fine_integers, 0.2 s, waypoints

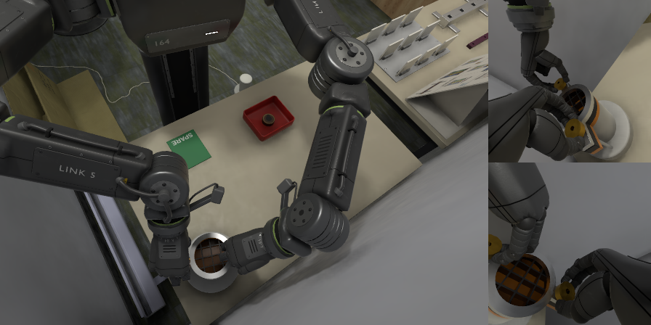R 575 -163 168, -1 0 -100, 94 -34 -1, 19, tips 12 23 104, 20 55 105, 5 55 105, -9 36 47, -18 34 43. L 596 -54 168, 0 0 -100, 9 100 0, 20, tips 14 -23 104, 20 -56 105, 5 -55 105, -8 -35 47, -18 -35 43. Base. Camera 640 -125 722, -35 24 -90, 38 92 10
57491,-16296,16771,-25684,-18033,72,1912,1201,2346,10383,2017,5547,10503,495,5491,10491,-852,3574,4715,-1802,3433,4310,59584,-5407,16813,-1345,-31368,70,1957,1350,-2321,10401,1969,-5601,10512,512,-5475,10534,-849,-3498,4719,-1823,-3509,4272,0,0,0

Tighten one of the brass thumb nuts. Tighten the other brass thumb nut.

57537,-16243,16851,-23873,-20358,78,2463,1182,2145,10413,1998,5804,10505,492,5755,10507,-788,3465,4791,-1740,3341,4406,59681,-5308,16868,1604,-31347,62,2575,1387,-2039,10431,2004,-5863,10544,513,-5811,10533,-850,-3396,4821,-1760,-3418,4338,-22,17,1
